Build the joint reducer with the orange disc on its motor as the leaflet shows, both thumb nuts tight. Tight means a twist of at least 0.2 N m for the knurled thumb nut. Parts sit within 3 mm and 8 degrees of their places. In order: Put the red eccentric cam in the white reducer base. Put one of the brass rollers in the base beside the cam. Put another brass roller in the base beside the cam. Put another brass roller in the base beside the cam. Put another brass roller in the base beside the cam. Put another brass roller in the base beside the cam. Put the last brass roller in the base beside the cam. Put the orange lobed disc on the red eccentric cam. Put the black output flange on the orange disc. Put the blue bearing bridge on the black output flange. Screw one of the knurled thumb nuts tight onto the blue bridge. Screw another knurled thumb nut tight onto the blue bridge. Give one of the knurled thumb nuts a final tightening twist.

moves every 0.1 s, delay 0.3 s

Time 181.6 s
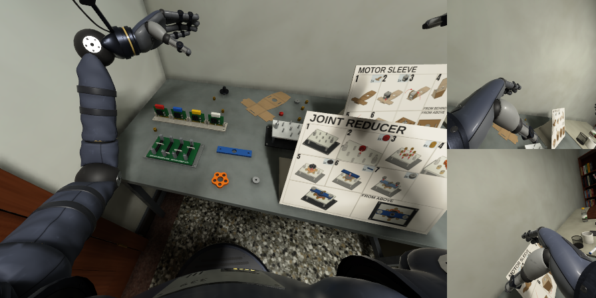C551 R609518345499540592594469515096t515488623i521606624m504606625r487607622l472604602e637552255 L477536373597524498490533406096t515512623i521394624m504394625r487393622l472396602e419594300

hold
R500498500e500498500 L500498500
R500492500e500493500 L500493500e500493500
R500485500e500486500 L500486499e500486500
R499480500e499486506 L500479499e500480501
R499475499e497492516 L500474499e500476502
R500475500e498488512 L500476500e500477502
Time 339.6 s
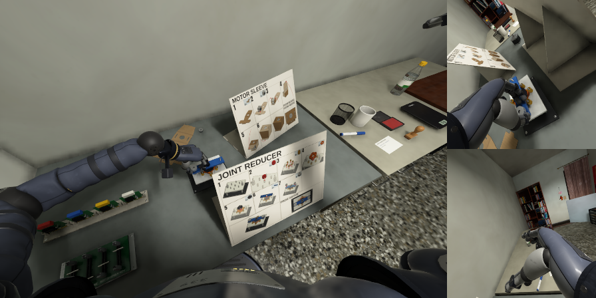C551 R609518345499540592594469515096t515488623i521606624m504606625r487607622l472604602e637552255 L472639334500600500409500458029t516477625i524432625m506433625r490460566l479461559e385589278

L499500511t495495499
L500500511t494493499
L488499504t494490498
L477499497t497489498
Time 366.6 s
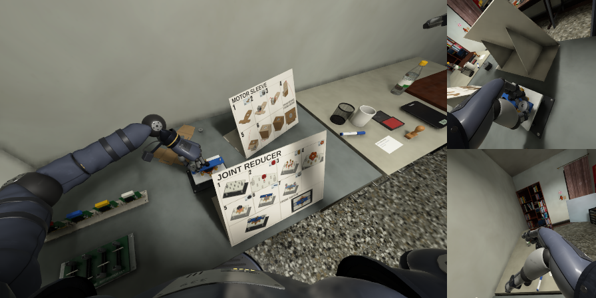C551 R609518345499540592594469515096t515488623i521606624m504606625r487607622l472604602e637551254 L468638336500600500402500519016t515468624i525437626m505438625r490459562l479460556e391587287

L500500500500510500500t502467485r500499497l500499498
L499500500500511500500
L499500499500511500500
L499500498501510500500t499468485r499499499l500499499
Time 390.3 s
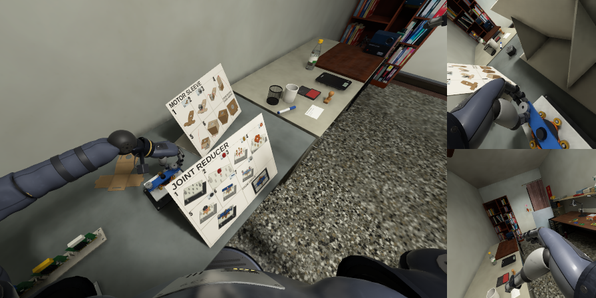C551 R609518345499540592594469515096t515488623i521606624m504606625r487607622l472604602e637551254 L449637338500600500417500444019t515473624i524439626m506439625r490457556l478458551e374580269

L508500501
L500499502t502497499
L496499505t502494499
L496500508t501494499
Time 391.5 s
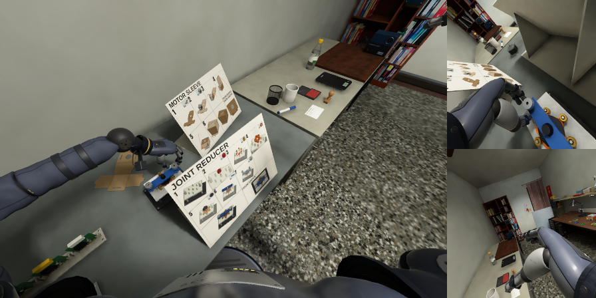C551 R609518345499540591594469515096t515488623i521606624m504606625r487607622l472604602e637551253 L445638340500600500417500444027t515475624i524432626m506434626r490457556l478458551e373580268

L507500480i500507499r500501501l500500501
L504501485t500501500i500503499l500500501
L509501503i500499500m501507498
L515501519m500509497
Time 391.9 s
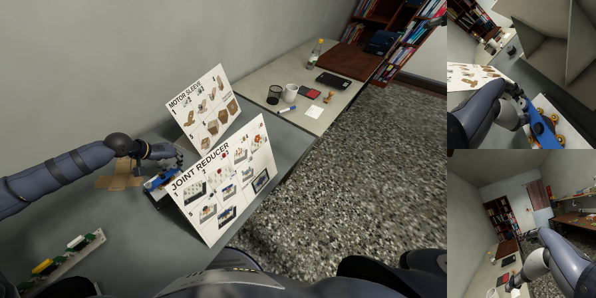C551 R609518345499540591594469515096t515488623i521606624m504606625r487607622l472604602e637551253 L448638335500600501417501444030t515474624i524430626m505429626r490458559l479460553e372579266

L509500518m500505498r500500501l500500501
L499500509m500500499r500500502l500500502
L494499507t497495500m500498501
R500499499 L495500509t495494500r500500502
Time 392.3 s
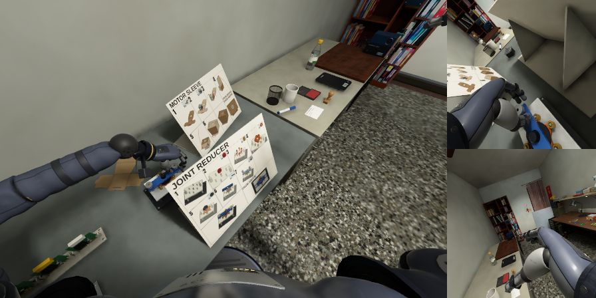C551 R609518345499540592594469515096t515488623i521606624m504606625r487607622l472604602e637551254 L452638336500600500417500444028t515475624i524432625m506432625r490459560l478460554e375581269

L498500511t495493499r500501501l501500501
L499500510t495491499r500501501
L488500502t496489498e495493496
L478499494t498488498
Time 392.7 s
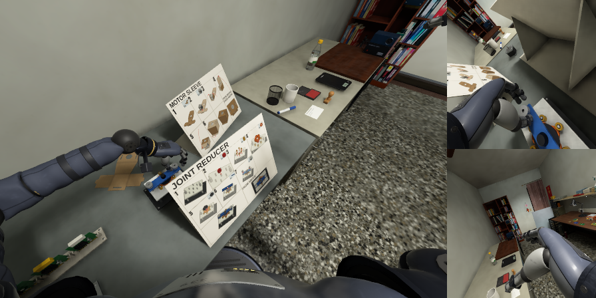C551 R609518345499540592594469515096t515488623i521606624m504606625r487607622l472604602e637550253 L451638340500600500417500444034t518481625i524432625m506432625r490459562l478460556e376582271

L485499491t501495499r500500501l500500501
R498499499 L499500491t502502500r500500502
L509501486t502504501i500504499l500500501
L513501480i500506499
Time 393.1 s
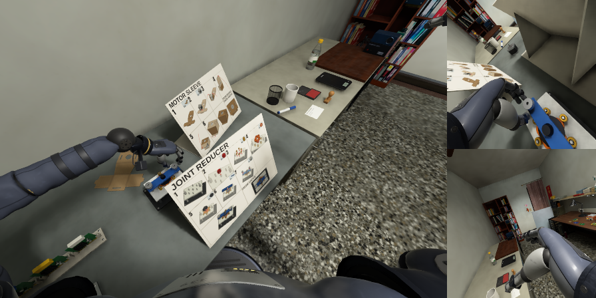C551 R609518345498540591594469515096t515488623i521606624m504606625r487607622l472604602e637549252 L446638340500600500417500444025t513472624i524432625m506432625r490459563l479460556e373579268

L508500480i500507499l500501501
L504500485t501501500i500503500
L508501503i500500501m501506498
L515501519i500498500m500508498
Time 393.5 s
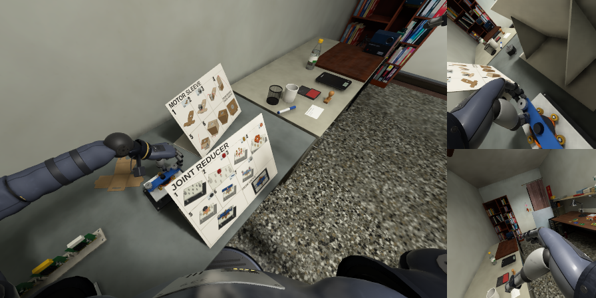C551 R609518345499540591594469515096t515488623i521606624m504606625r487607622l472604602e637551253 L448638335500600501417501444029t514474624i524431625m506429626r490459564l479460558e372579266

L509500518
L498500510m500501500r500500501
L494500507m500498500
L495500509t494495499
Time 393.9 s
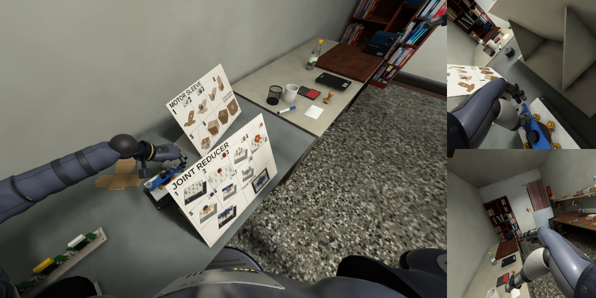C551 R609518345499540592594469515096t515488623i521606624m504606625r487607622l472604602e637551254 L452638336500600500417500444027t515475624i524432626m506432625r490460564l478461558e375581270

R500501501 L498500512t493494499
L499500511t493491499
L488499502t495488498
L478499493t499488498
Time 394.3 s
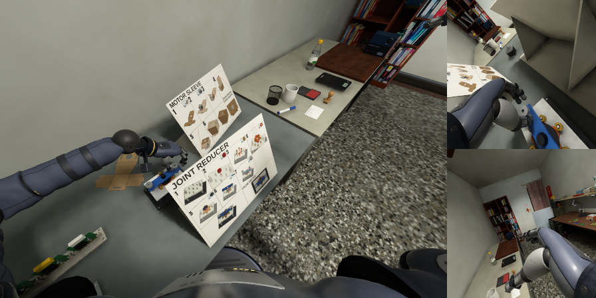C551 R609518345499540592594469515096t515488623i521606624m504606625r487607622l472604602e637551254 L451638340500600500417500444033t519480625i524431625m506432625r490460565l478461558e376581271

L485500491t501496499l501500501
R498499499 L499500492t502502500
L509501486t503504501i500505499
L513501480t502504501
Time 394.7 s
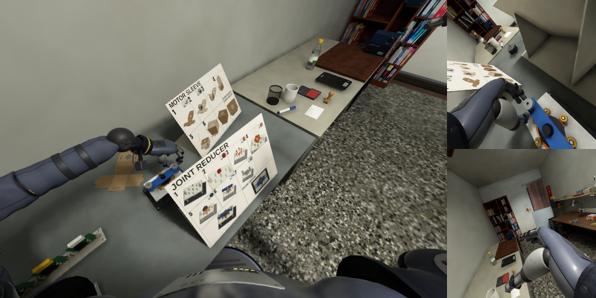C551 R609518345499540592594469515096t515488623i521606624m504606625r487607622l472604602e637549251 L446638340500600500417500444025t512471623i524431625m506432625r490460565l478461558e374580268

L507500480i500507499
L503500485i499502500
L509501503i500500501m500507499
L515501519m500508498
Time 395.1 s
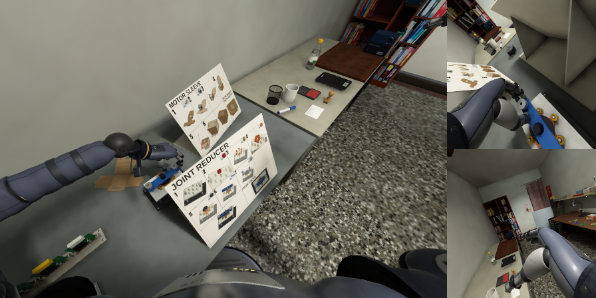C551 R609518345499540591594469515096t515488623i521606624m504606625r487607622l472604602e637551252 L448638335500600501417501444029t515473624i524431625m506429626r490460565l479461559e372580265

L509500519i500499500m500504499
L499500510m501500500
L494499507m500499501
L494499509t495494499
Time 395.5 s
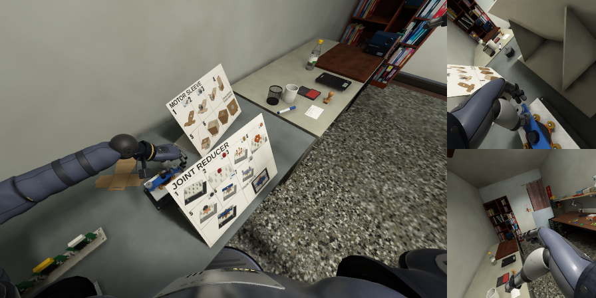C551 R609518345499540592594469515096t515488623i521606624m504606625r487607622l472604602e637551253 L453638337500600500417500444030t516477625i524432626m506433625r490460566l479461559e376582270

R500500501 L497500512t494493499e502497506
L499500511t493491499
L489499502t495489498
L478499494t498489498
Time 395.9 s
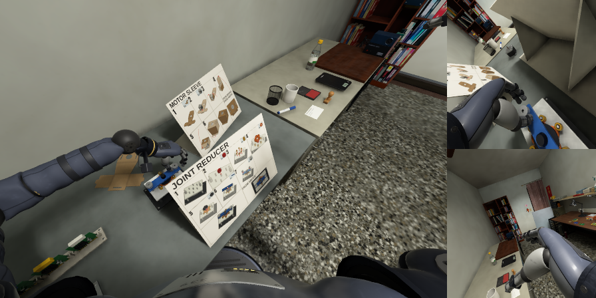C551 R609518345499540592594469515096t515488623i521606624m504606625r487607622l472604602e637550253 L451638340500600500417500444034t518481625i524432625m506432625r490460565l479461559e376581272

L485500491t501496499
R498499500 L499500491t502502501
R499500501 L509501486t503504501
L513501480i500506499
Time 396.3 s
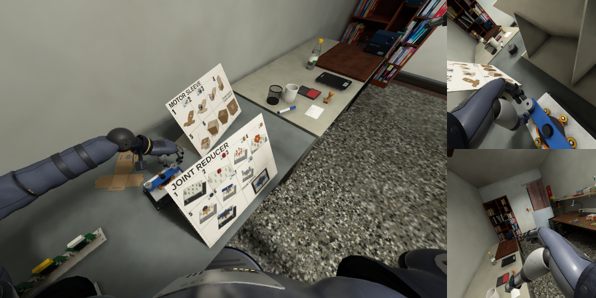C551 R609518345498540592594469515096t515488623i521606624m504606625r487607622l472604602e637550252 L446638340500600500417500444024t512472624i524432625m506432626r490460566l479461559e373579268

L507500480i500507499
L502500484i500502500
L500501503m500506498
L501501519i500498500m500508497
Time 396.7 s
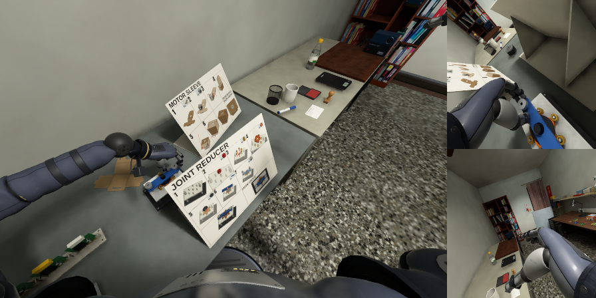C551 R609518345499541591594469515096t515488623i521606624m504606625r487607622l472604602e637552253 L448638335500600501417501444029t515474624i524431625m506429626r490460566l479461559e372579266

L501500518m500508497
Li500499500
L500500500m500499500
Lm500498501
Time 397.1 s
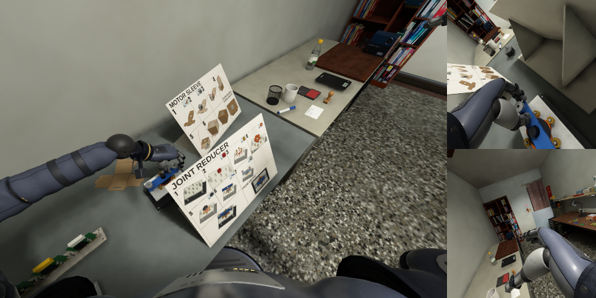C551 R609518345499540592594469515096t515488623i521606624m504606625r487607622l472604602e637552254 L449638336500600500417500444028t515474624i524433625m506430626r490460566l479461559e373580268

Lm500497501
Lr500500501
R501500500
R500500500 L499500500
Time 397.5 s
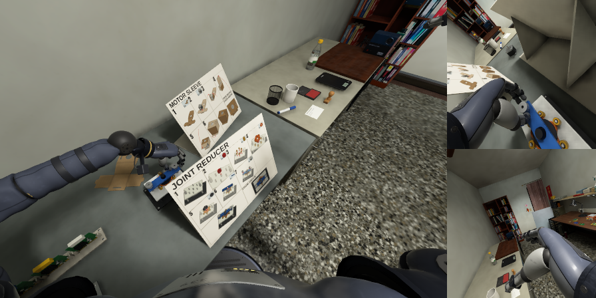C551 R609518345499540592594469515096t515488623i521606624m504606625r487607622l472604602e637552254 L449638338500600500417500444027t515474624i524432625m507433624r490460566l479461559e374580269

R499499499
hold
hold
hold
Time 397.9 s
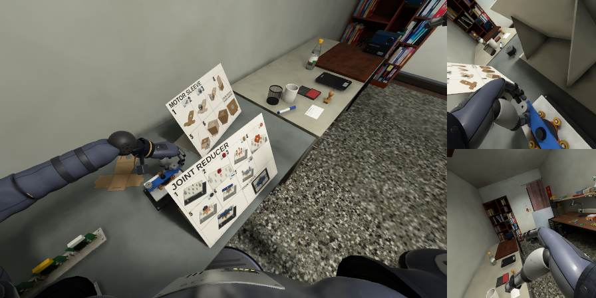C551 R609518345499540592594469515096t515488623i521606624m504606625r487607622l472604602e637551254 L449638338500600500417500444028t515474624i524432625m507431625r490460566l479461559e374580269

L508500499
L515500500
L509500502
L500500503
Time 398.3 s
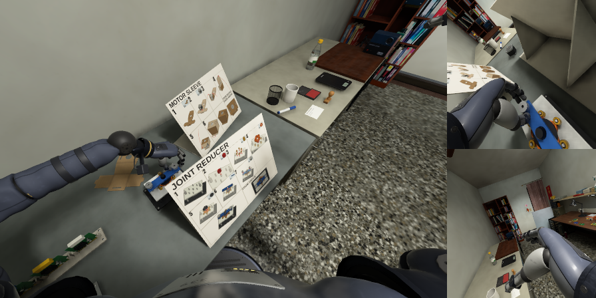C551 R609518345499540592594469515096t515488623i521606624m504606625r487607622l472604602e637552254 L449638338500600500417500444028t515474624i524432625m507431625r490460566l479461559e374580268

L496500506t501492499
L496500508t500491499
Re501493493 L499500511t498491498
R501501501e501493493 L499499511t497489498
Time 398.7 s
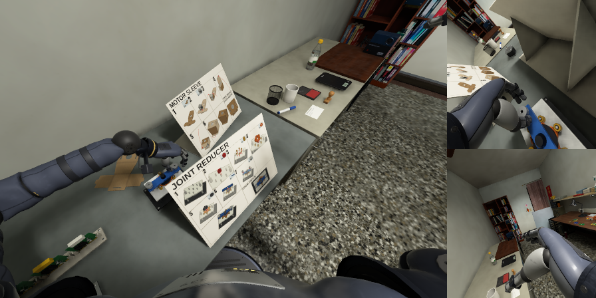C551 R609518345499540592594469515096t515488623i521606624m504606625r487607622l472604602e637552255 L452638338500600500417500444033t516480625i524432625m507431625r490460566l479461559e375581270

Re500498497 L488499503t496487498
L478499495t498486498
R500499500 L485500492t499494499
L499500492t501503500
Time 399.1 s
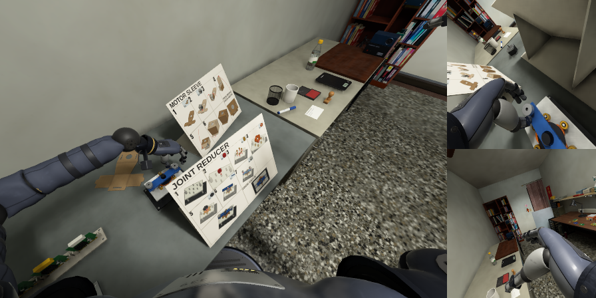C551 R609518345499540592594469515096t515488623i521606624m504606625r487607622l472604602e637550253 L449638341500600500417500444028t515475624i524432625m507431625r490460566l479461559e375581270

L509501486t501506501
L512501480i500506499
L507500480i500507499
L504500485m500504500
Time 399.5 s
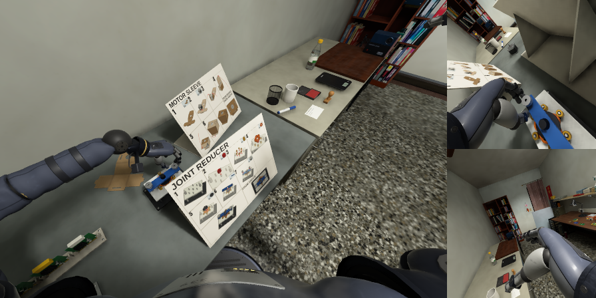C551 R609518345498540591594469515096t515488623i521606624m504606625r487607622l472604602e637551254 L446638338501600501417501444026t514470623i523427626m507431625r490460566l479461559e373580267

L509501503i500500501m500507499e505500510
L515501519i500498500m499508498e513505522
L509501519i500498500
L498500510m500501500
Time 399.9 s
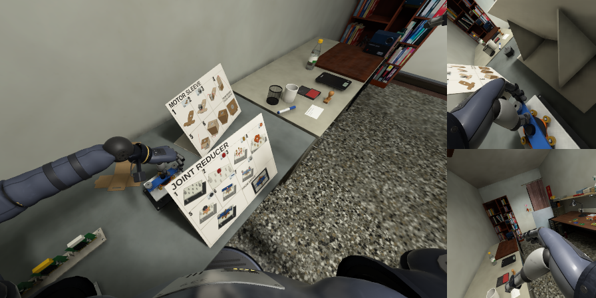C551 R609518345499540592594469515096t515488623i521606624m504606625r487607622l472604602e637551254 L449638332500600500417500444028t515474624i524434625m507427626r490460566l479461559e372580265

L494499507m500499500
Re501494494 L494500509t495495499
L498500512t494494499m500499500
R500501501 L499499511t493492499
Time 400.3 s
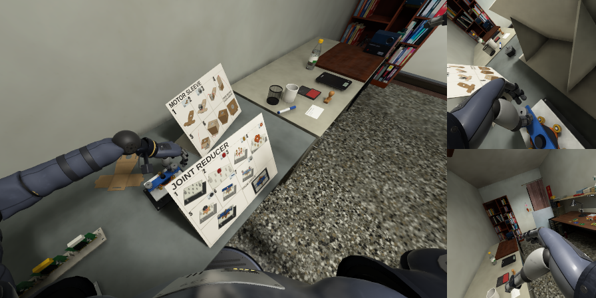C551 R609518345499540592594469515096t515488623i521606624m504606625r487607622l472604602e637552254 L452638338500600499417500444031t519479625i524432625m506433625r490460566l479461559e375581271

L488499503t494489498
L478499494t497489498
L485500491t501497499
R498499499 L499500491t503502501
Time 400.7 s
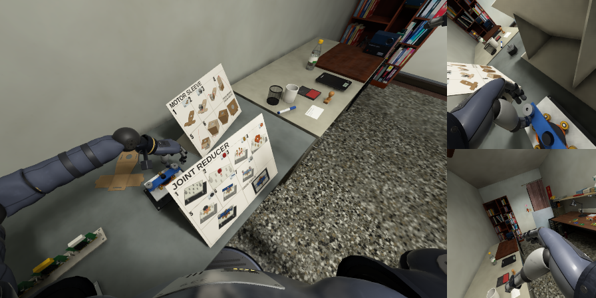C551 R609518345499540592594469515096t515488623i521606624m504606625r487607622l472604602e637550252 L450638341500600500417500444031t513478625i524432625m506432625r490460566l479461559e376581272

L509501486t503504501i500504499
L512501480i500506499
L507500480i500507499
L504500484
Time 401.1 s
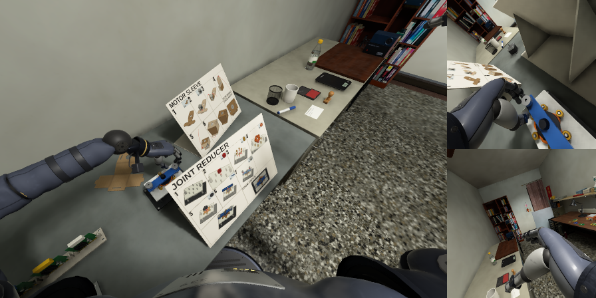C551 R609518345498540591594469515096t515488623i521606624m504606625r487607622l472604602e637551253 L446638338501600501417501444028t514472624i523427626m506432625r490460566l479461559e373579267

L509501502i500500501m501507498
L515502519m500508498
L509501519i500498500
L498500510m500500501
